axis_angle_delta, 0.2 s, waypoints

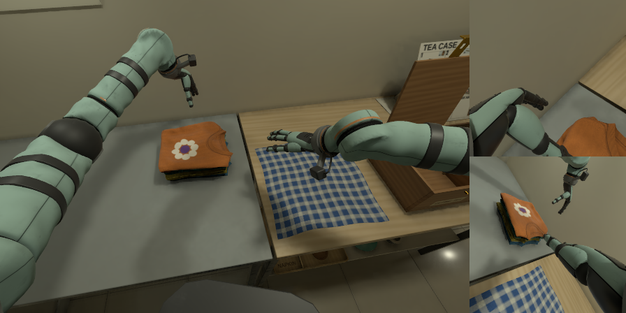R 467 -79 169, 5 5 -100, 74 67 7, 29, tips 57 79 68, 21 116 87, 4 125 90. L 669 230 187, -19 -27 -94, -96 -15 24, 81, tips 13 10 103, 18 -88 105, 4 -89 105. Base. Head 8 46. Camera 121 11 597, 62 10 -78, 14 -99 -1

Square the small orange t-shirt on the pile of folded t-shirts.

right position: 0.0 0.0 0.0; rotation: -0.72 -0.69 0.06 0.1; gripper: 7.0; thumb: -2.4 -7.6 3.8; index: -0.3 -2.5 1.7; middle: 0.0 -2.8 1.5
left position: 0.0 0.0 0.0; rotation: -0.78 -0.61 -0.14 0.1; thumb: -0.1 -0.1 0.0; index: 0.0 -0.2 0.0; middle: 0.0 0.0 0.0
head: -0.1 0.0
